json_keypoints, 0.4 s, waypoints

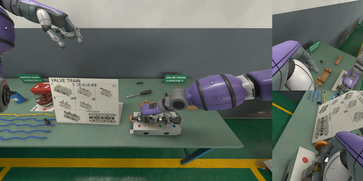R 378 -59 112, 2 4 -100, 24 97 5, 9, tips 17 30 106, 18 64 108, 6 43 74, -10 40 66. L 461 224 489, -40 -49 -77, -77 64 0, 25, tips 15 -19 125, 15 -75 125, 6 -43 74, -10 -40 66. Base. Head 0 42. Camera 117 0 575, 74 0 -67, 0 -100 0
{"right": {"points": [376.6, -64.1, 231.4, 374.9, -73.0, 110.9, 381.9, -44.9, 112.2], "thumb": [17.1, 29.9, 106.1], "index": [17.5, 64.4, 108.0], "middle": [6.0, 43.3, 73.7], "ring": [-9.8, 40.2, 65.8]}, "left": {"points": [509.8, 282.2, 581.5, 444.0, 238.3, 488.5, 478.6, 209.5, 488.6], "thumb": [14.9, -19.0, 124.9], "index": [14.7, -74.7, 125.5], "middle": [6.4, -43.3, 74.4], "ring": [-9.9, -40.2, 65.8]}, "base": [0.0, 0.0, 0.000], "head": [-0.001, 0.739]}

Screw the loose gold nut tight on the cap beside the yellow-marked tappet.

{"right": {"points": [379.9, -62.1, 231.4, 382.0, -71.2, 110.9, 374.9, -42.6, 112.2], "thumb": [17.5, 29.1, 106.4], "index": [17.2, 64.2, 107.9], "middle": [5.7, 43.6, 73.8], "ring": [-9.9, 40.8, 64.9]}, "left": {"points": [509.8, 282.4, 579.9, 443.6, 238.1, 487.4, 478.1, 209.4, 487.3], "thumb": [15.0, -19.0, 124.9], "index": [14.6, -74.5, 125.4], "middle": [6.3, -43.4, 74.6]}, "base": [0.5, 0.3, 0.000], "head": [-0.013, 0.724]}
